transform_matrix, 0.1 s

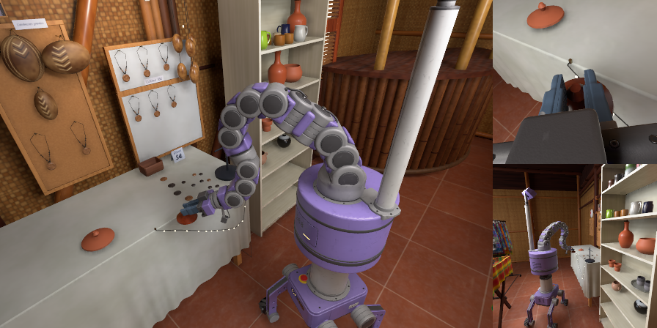R 549 -239 833, 85 -39 -35, -42 -91 0, 23. Base. Camera 590 596 1521, -29 -80 -52, -93 36 -4
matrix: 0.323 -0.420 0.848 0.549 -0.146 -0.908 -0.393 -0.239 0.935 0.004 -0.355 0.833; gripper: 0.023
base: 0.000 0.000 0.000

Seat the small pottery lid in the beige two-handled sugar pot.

matrix: 0.323 -0.419 0.848 0.549 -0.144 -0.908 -0.394 -0.238 0.935 0.005 -0.354 0.833; gripper: 0.000
base: -0.042 -0.028 0.000
